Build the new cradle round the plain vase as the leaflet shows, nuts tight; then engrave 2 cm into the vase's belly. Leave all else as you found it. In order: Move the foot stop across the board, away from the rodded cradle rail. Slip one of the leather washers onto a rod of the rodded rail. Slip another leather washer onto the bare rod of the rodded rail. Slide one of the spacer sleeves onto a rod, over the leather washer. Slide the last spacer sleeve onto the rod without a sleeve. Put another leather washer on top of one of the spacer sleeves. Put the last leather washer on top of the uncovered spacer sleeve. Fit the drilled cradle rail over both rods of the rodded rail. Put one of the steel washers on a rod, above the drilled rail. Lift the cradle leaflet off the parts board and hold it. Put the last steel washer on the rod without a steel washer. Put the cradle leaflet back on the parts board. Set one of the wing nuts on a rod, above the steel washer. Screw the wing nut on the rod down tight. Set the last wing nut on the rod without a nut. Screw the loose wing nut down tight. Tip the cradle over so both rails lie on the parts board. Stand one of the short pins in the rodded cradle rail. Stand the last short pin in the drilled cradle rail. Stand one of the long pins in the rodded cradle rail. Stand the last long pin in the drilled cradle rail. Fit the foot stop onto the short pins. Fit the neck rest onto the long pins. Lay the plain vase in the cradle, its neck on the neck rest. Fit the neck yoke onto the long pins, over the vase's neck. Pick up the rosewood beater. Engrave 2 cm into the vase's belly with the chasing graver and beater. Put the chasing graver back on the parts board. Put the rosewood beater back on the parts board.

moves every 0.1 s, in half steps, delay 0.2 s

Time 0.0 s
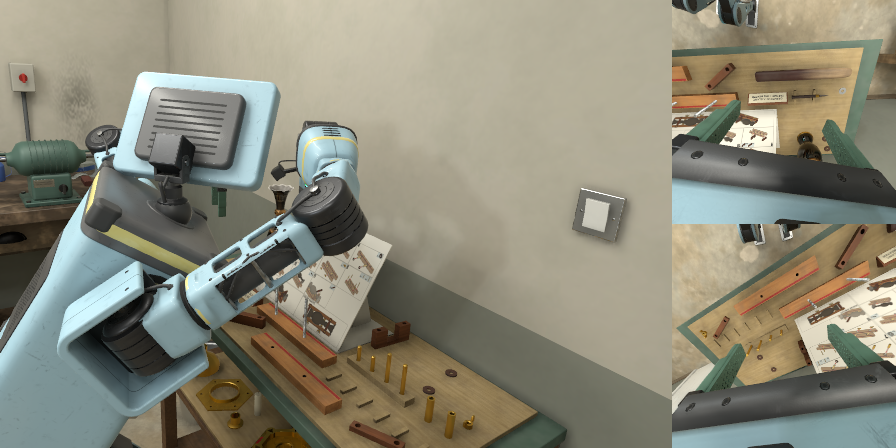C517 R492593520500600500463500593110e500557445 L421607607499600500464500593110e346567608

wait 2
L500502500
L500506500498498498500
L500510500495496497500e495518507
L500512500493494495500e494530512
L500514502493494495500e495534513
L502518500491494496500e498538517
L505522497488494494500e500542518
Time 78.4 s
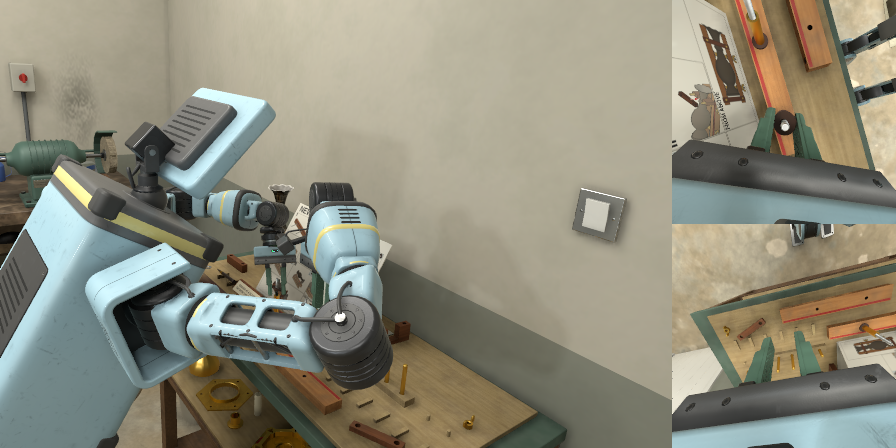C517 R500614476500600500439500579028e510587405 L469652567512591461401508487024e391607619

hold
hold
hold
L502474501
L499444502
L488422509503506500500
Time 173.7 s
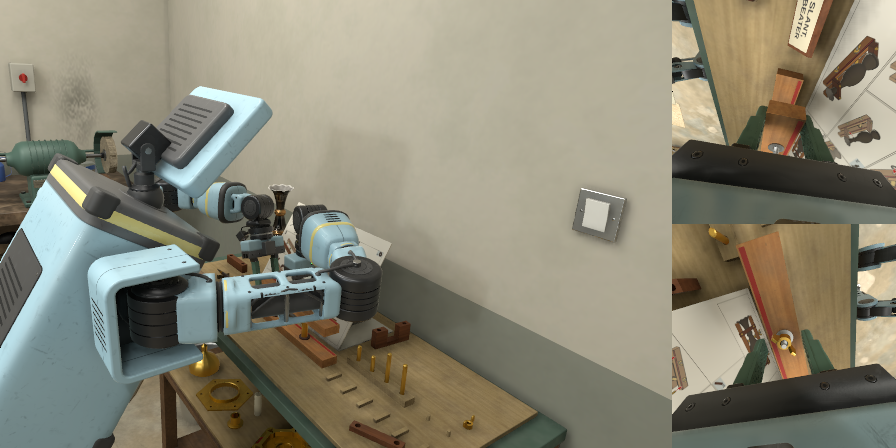C517 R489643542500600500420500440046e514597468 L461650578518595475581500558044e380601622

R500500500502548501474
R500500500502594501500e500494500
R501500498500612500500
R503500500500614500500
R500500500500616500500e500496500
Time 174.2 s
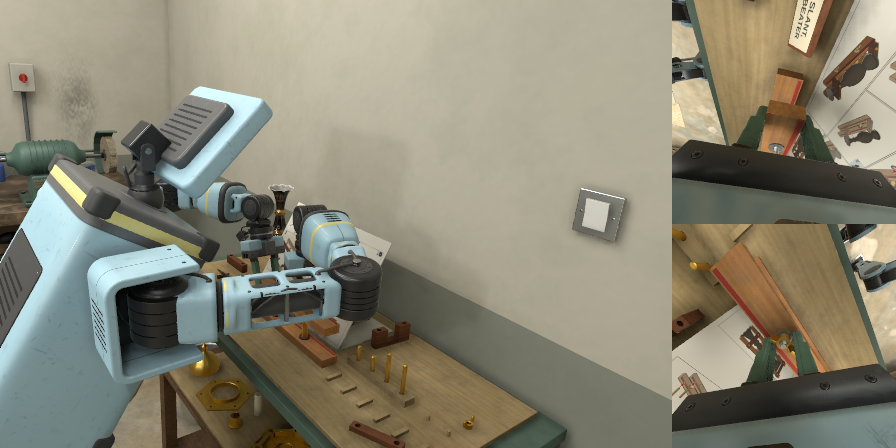C517 R489643542500600500402500481020e514597468 L461650578518595475581500558044e380602622

R500500500501616498500 Le500494500
R500500500501614498500
R500500500502614501500
R500500500502614501500e500496500
R501500498500614500500
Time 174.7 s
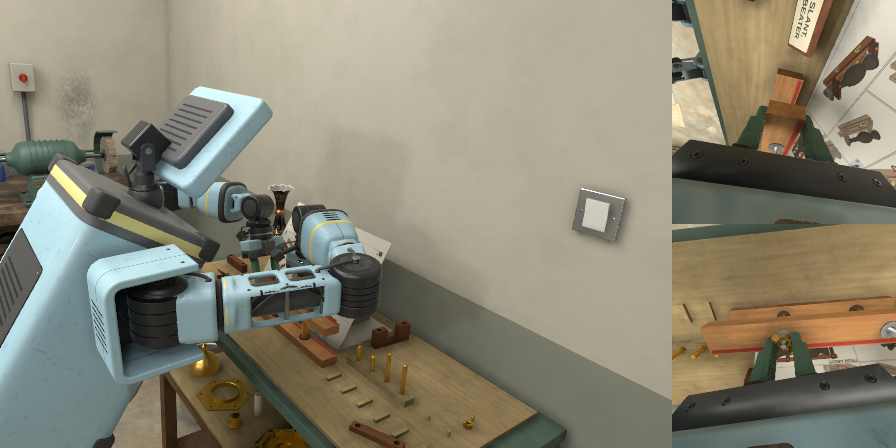C517 R489643542501600500436501577020e514595468 L461650578518595475581500558044e380601622

R501500498500614500500
R500500500500614500500e499492502
R500500500500616500500
R500500500500616500500
R501500498500596500500
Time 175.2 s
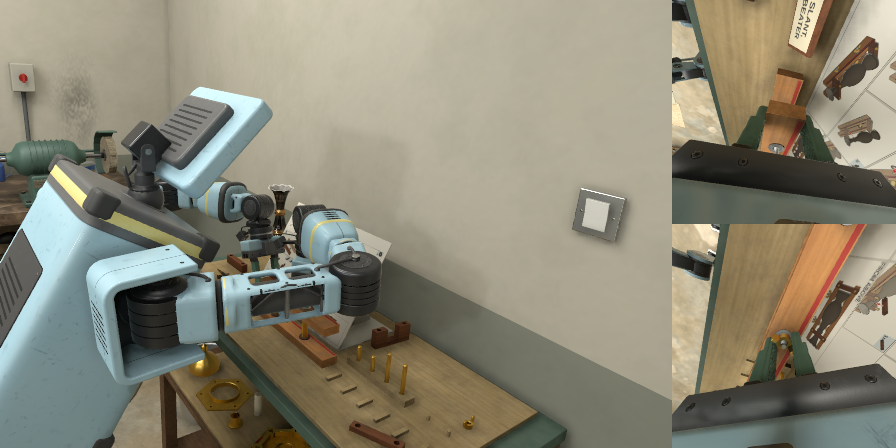C517 R489643542501600499536500593020e514594468 L461650578518595475581500558044e380601622

R501500498501552498500
hold
R500500500500502500500
hold
hold
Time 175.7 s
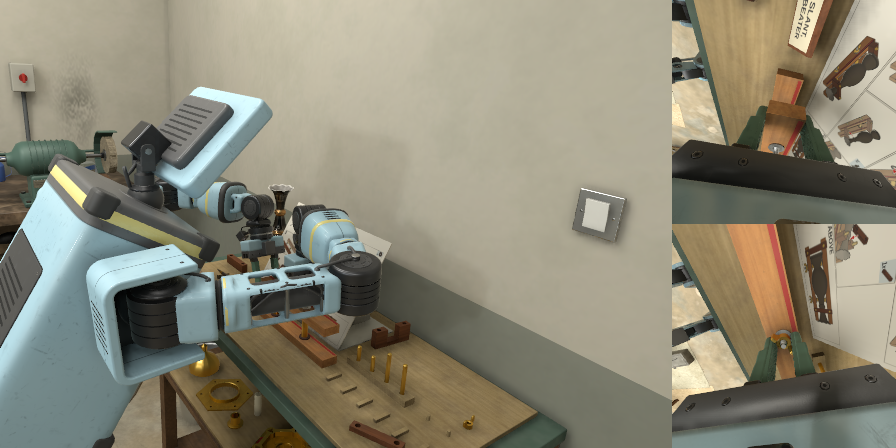C517 R490643542501600500580499560020e514594468 L461650578518595475581500558044e380601622

R500500500500452500526e500498500
R500500500499404502500
R500500500499388502500e500500500
R500500500500386500500
R500500500498386499500
R500500500497386500500e500504500
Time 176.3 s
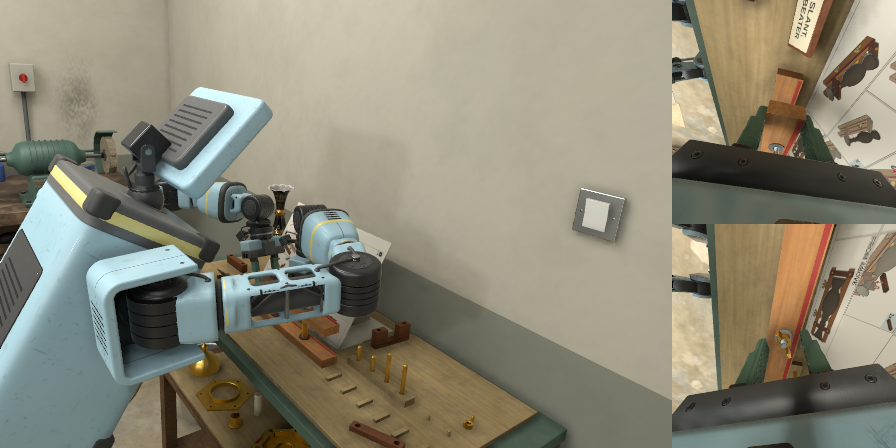C517 R490644542500600499537501593046e514594468 L461650578518595475581500558044e380601622

R500500500499386502500
R500500500500386500500
R500500500498386499500e500500500
R499500502498386499500
R499500502499386502500
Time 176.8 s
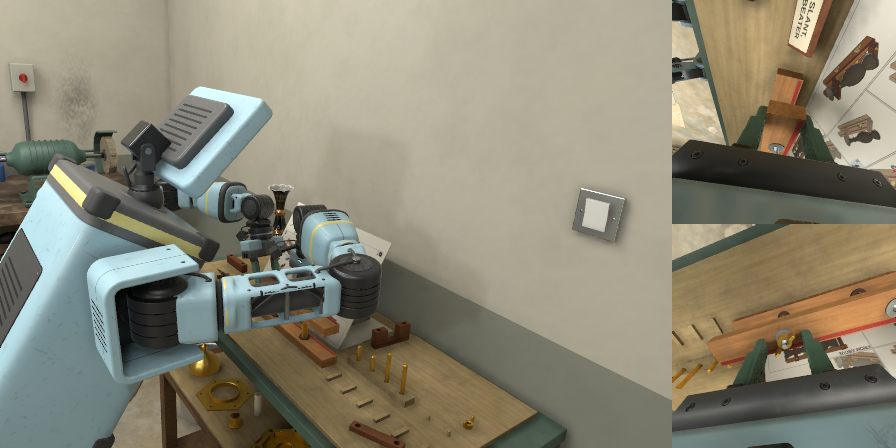C517 R490644541501600499436501577046e514596468 L461650578518595475581500558044e380601622

R500500500499386502500e500500500
R501500498498386499500
R500500500498384499500
R500500500497402500500
R500500500499448502500
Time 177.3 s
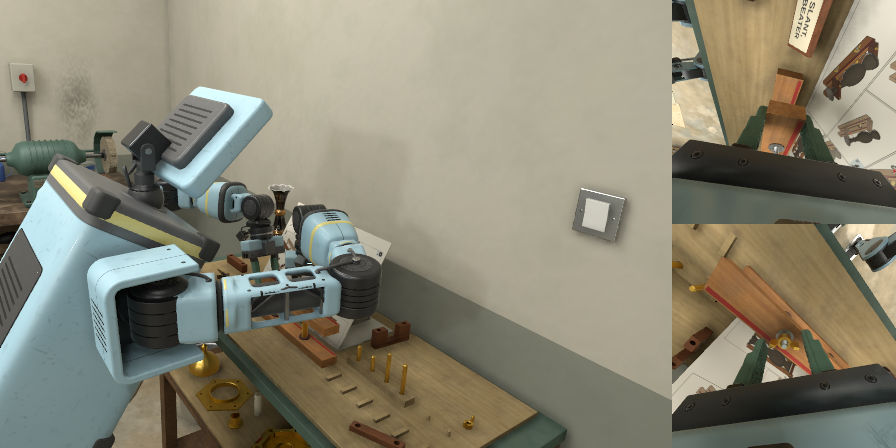C517 R490643542501600500402501481046e514596469 L461650578518595475581500558044e380601622

R500500500500484500500
hold
hold
R500500500500550500474e500492500
R500500500503596500500
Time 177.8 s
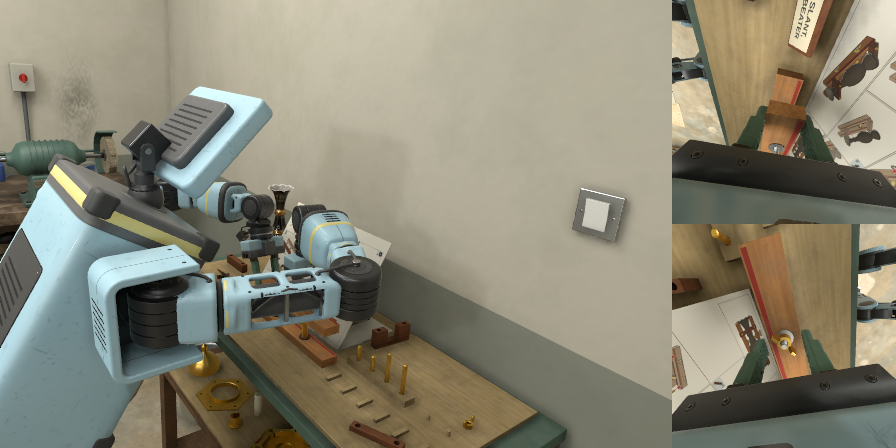C517 R490643542501600499420501440046e514597469 L461650578518595475581500558044e380601622

R500500500503614500500
R500500500503614500500e499494502
R500500500500614500497
R500500500502614501500
R500502500503614500500e500496500
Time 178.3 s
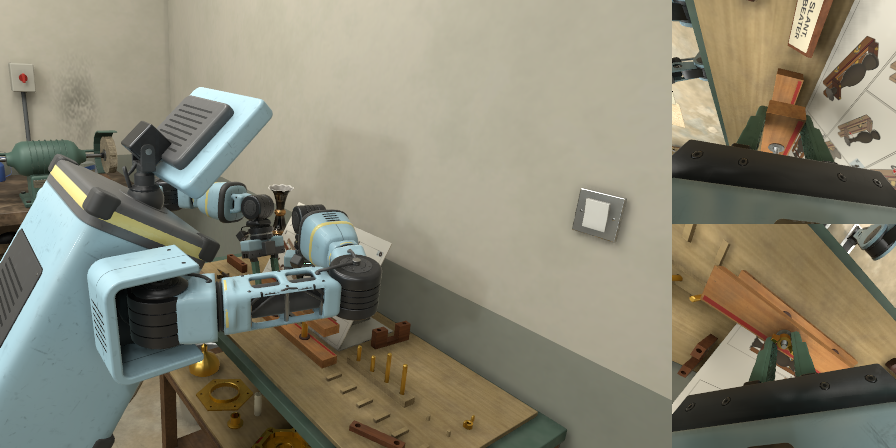C517 R489643542502600500401502513021e514596469 L461650578518595475581500558044e380601622

R500502500501614498500
R500500500501614498500
R500500500503616500500
R500500500503616500503e500496500
R500500500503614500500
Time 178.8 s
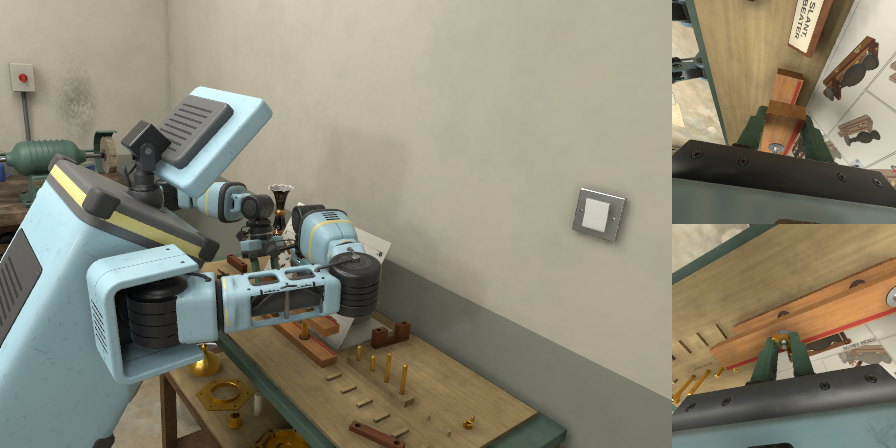C517 R489644542502600499463501593018e513595469 L461650578518595475581500558044e380601622

R500500500501614498500e499490502
R500500500502614501497
R500500500502596501500
R500500500500554500500
hold
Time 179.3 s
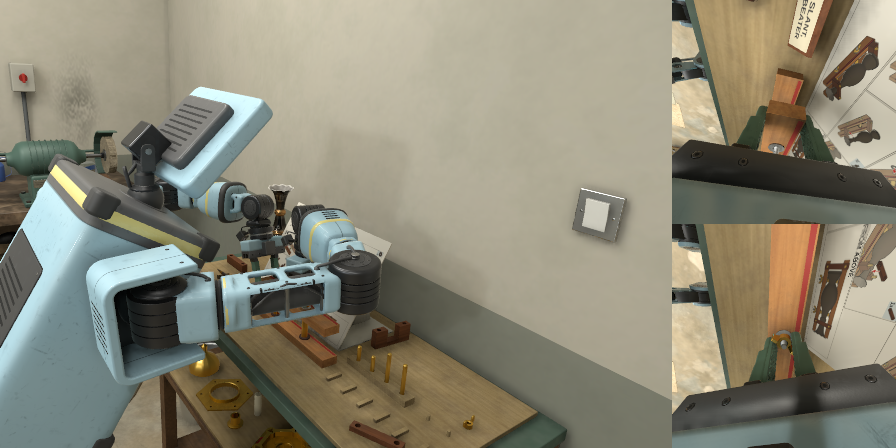C517 R489644542501600499564500577019e513594469 L461650578518595475581500558044e380601622

hold
hold
hold
R500500500500452500527
R500500500500406500500e500500500
R500500500499388502500
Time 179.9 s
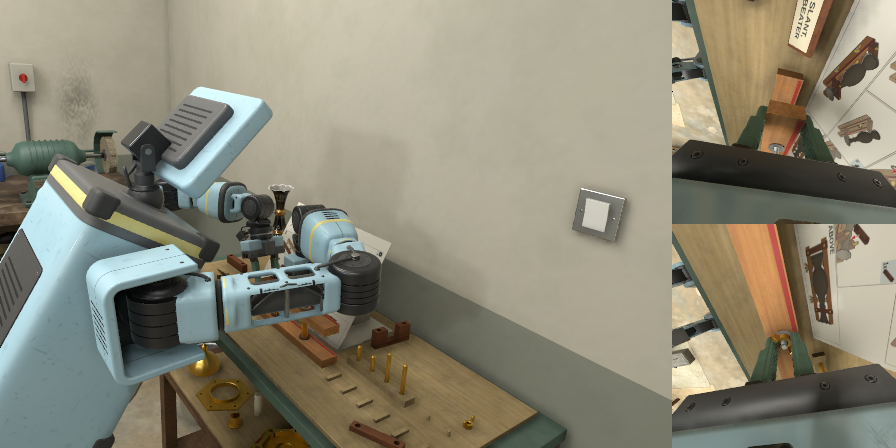C517 R489644542501600499580500559018e513594469 L461650578518595475581500558044e380601622

R500500500499386502500
R500502500499386502500e500502500
R500500500500386500500
R500498500500386500500
R501500498497384500500
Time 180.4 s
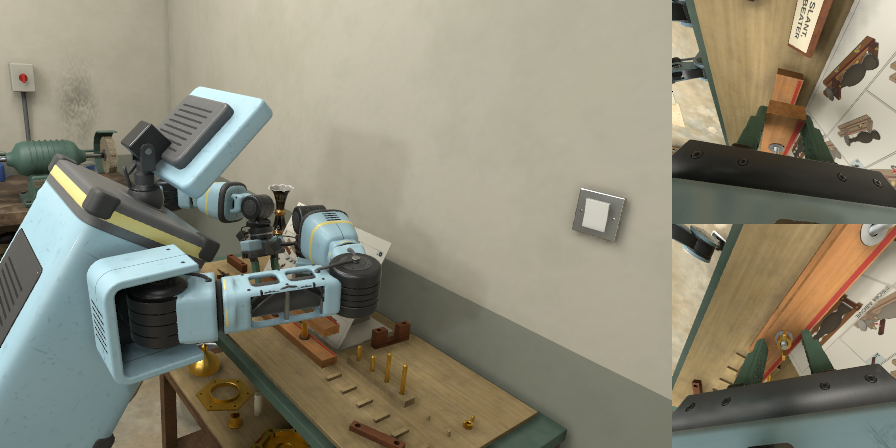C517 R489644542501600499495501600046e514595468 L461650578518595475581500558044e380601622

R502500501497386500500e500498500
R500502500499386502500
R500500500499386502500
R500500500500386500500
R500500500500386500500e500500500
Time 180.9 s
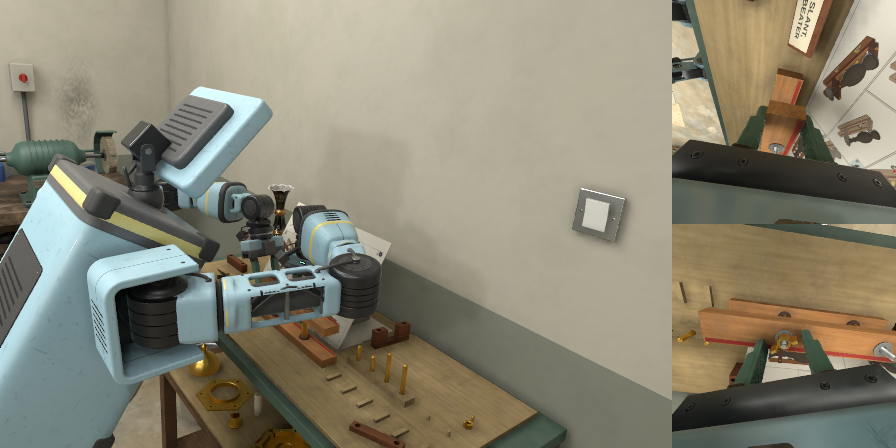C517 R489644542500600499410501544046e514596469 L461650578518595475581500558044e380601622

R500500500497386500500
R500500500497404500500
R500502500500446500500
hold
hold
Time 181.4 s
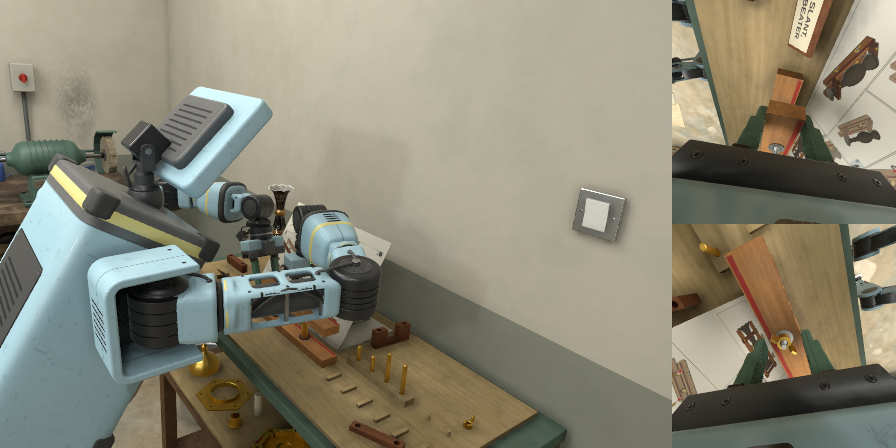C517 R489644542501600499418500442046e514597469 L461650578518595475581500558044e380601622

hold
R500498500500548500474e500494500
R500498500500596500500
R500500500500612500500e500496500
R499502502501614498500
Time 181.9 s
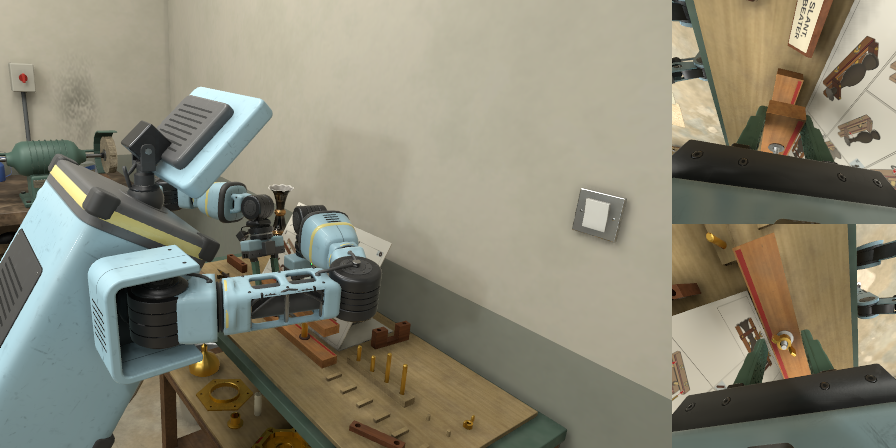C517 R490644542501600499412500452040e514597469 L461650578518595475581500558044e380601622

R500500500501614498500e500496500
R500500500501614498500
R500500500503614500500e501494496
R500500500503614500500
R500500500500614500500
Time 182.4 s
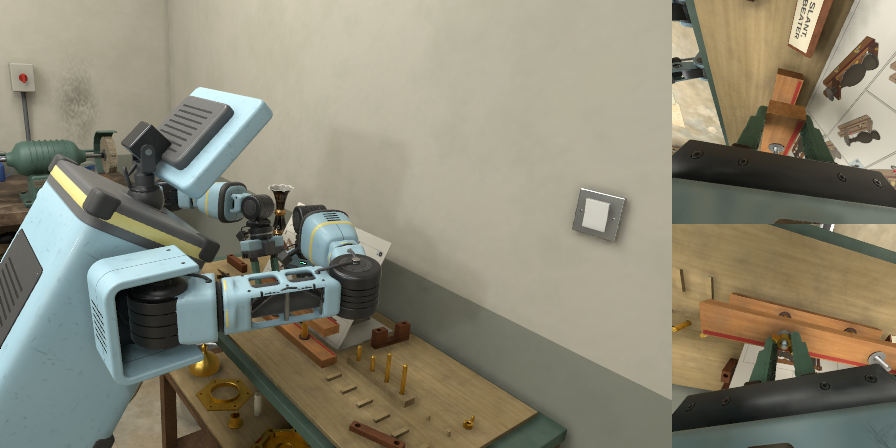C517 R489644542501600499415501553020e514596469 L461650578518595475581500558044e380601622

R500500500500614500500e500494500
R500500500501616498500
R500500500501614498500
R500500500501614498500e499492502
R500500500501614498500
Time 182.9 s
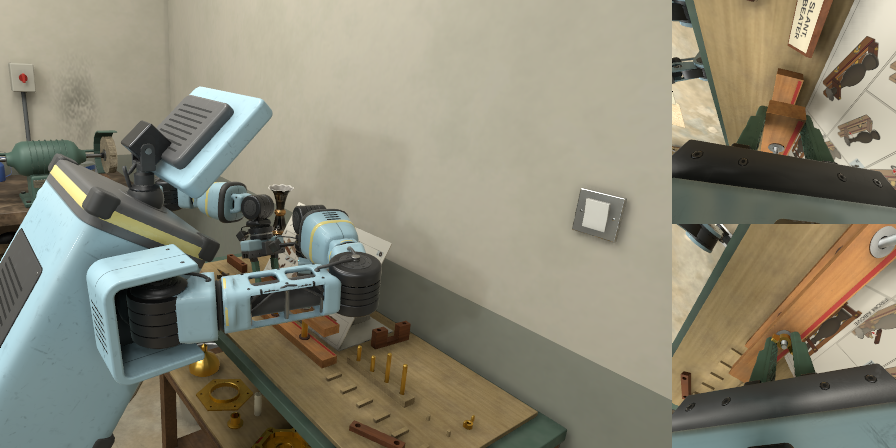C517 R489644542501600499506501600020e514595468 L461650578518595475581500559044e380601622

R500500500501596498500
R500500500502554501500
hold
R500500500500502500500
hold
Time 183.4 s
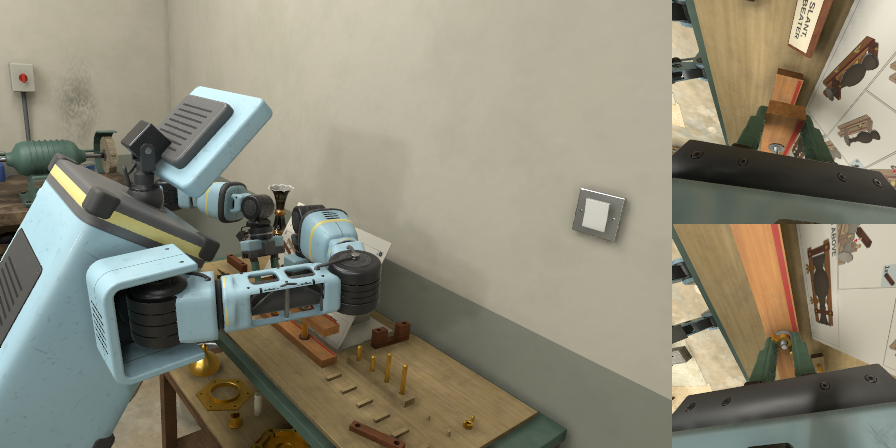C517 R489644542501600499580499560020e514594468 L461650578518595475581500558044e380601622

R500500500500482500526
R500500500500438500500
R500500500500402500500e500500500
R500500500498388499500
R500500500498386499500
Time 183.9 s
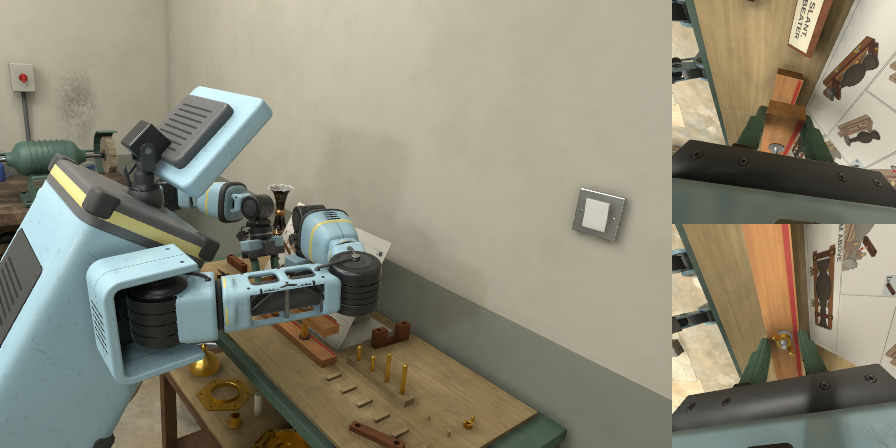C517 R489644542501600500567500575044e514595468 L461650578518595475581500558044e380601622

R500502500499386502500e501506498
R502500501499386502500
R503498500500386500500
R500500500500386500500e500500500
R500500500498386499500
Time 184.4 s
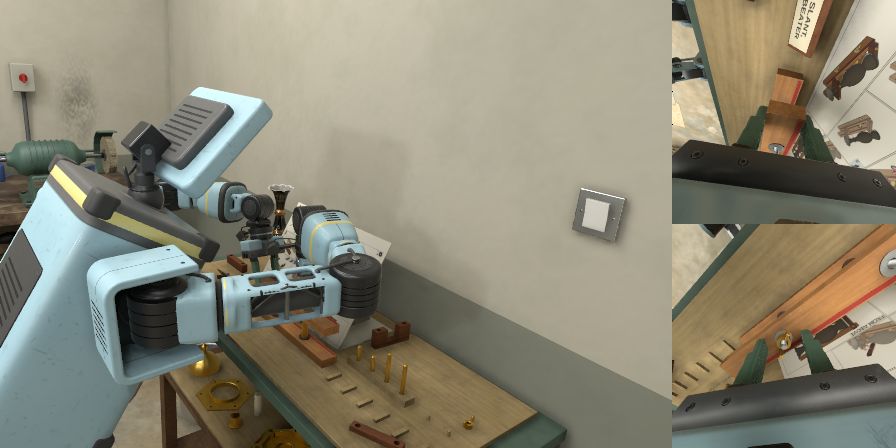C517 R490644542501600500458500591046e514596468 L461650578518595475581500559044e380601622

R500500500498384499500
R500500500499386502500e500502500
R500500500499386502500
R500500500500386500500
R498502499500386500500e500502500
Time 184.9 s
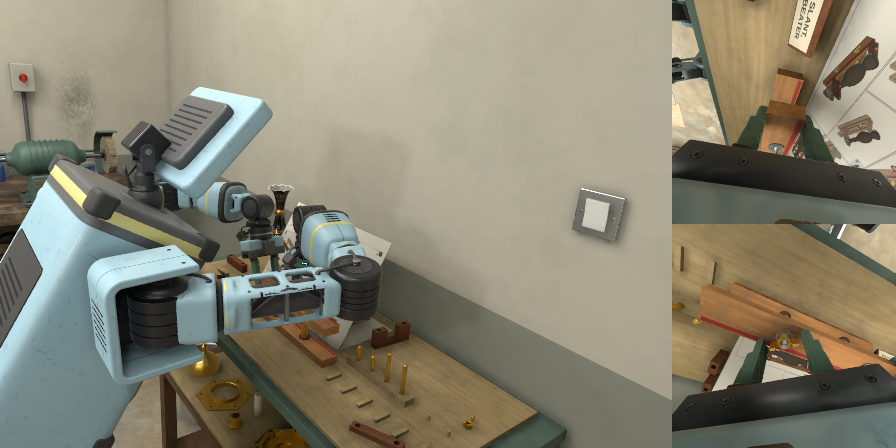C517 R490644542500600500401500517046e514596468 L461650578518595475581500558044e380601622

R500500500500416500500
R500500500500462500500
hold
R500500500
R500500500500500500500
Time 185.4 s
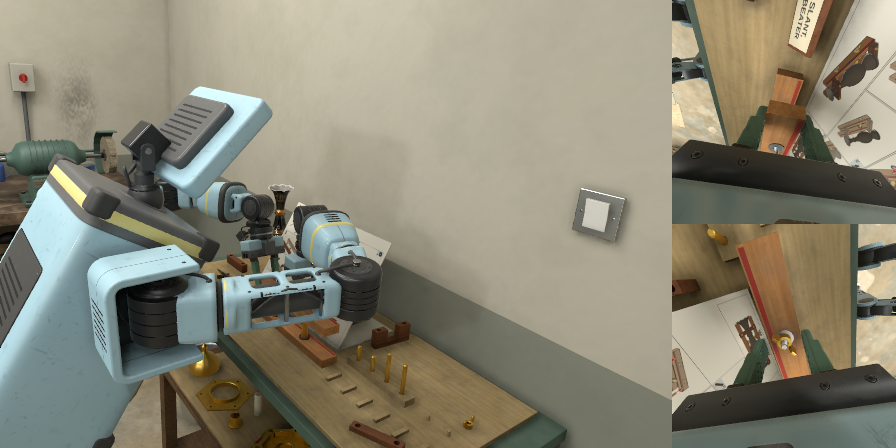C517 R489644542500600500419500441046e514597468 L461650578518595475581500558044e380601622

hold
R500500500500510500474
R500500500500552500500
R500500500500594500500
R500500500500612500500e500494500
R500500500500614500500
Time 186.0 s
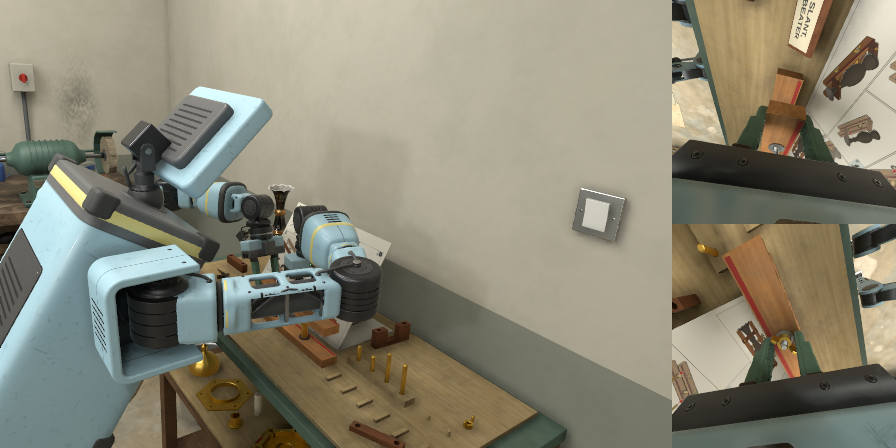C517 R489644542500600500407500463021e514597468 L461650578518595475581500558044e380601622

R500500500500614500500
R500500500499614502500e499492502
R500500500499614502500
R500500500500614500500
R500500500500614500500
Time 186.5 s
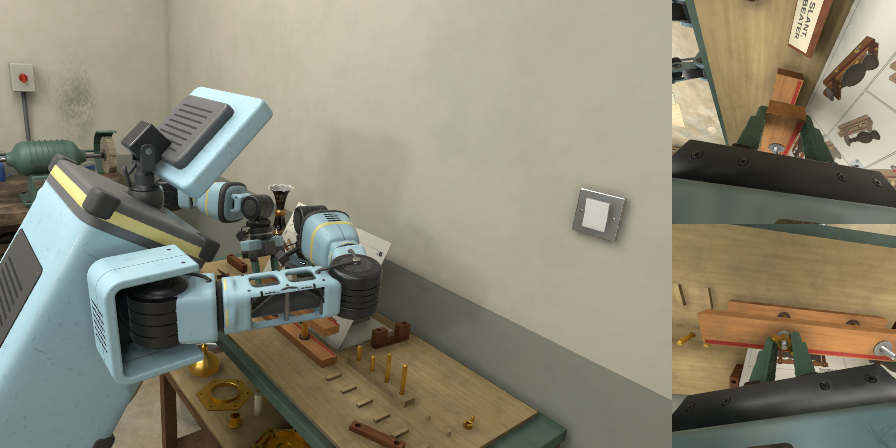C517 R489644542499600499422500563020e514596468 L461650578518595475581500559044e380601622

R500500500500614500500e500494500
R500500500500614500500
R500500500500614500500
R500500500500614500500e499492502
R500500500500614500500
